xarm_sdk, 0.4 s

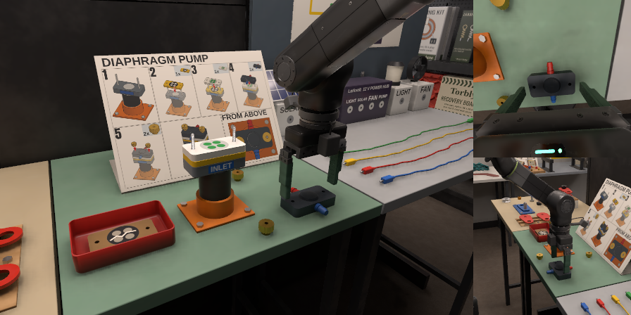R 364 364 46, 0 0 -100, 74 -67 0, 110. Camera -204 329 340, 87 29 -40, 32 -95 1
arm.set_servo_cartesian([364.4, 363.6, 46.5, -180.0, 0.0, 47.8])
arm.set_gripper_position(850)

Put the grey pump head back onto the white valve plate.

arm.set_servo_cartesian([364.0, 363.8, 19.6, -180.0, 0.1, 48.3])
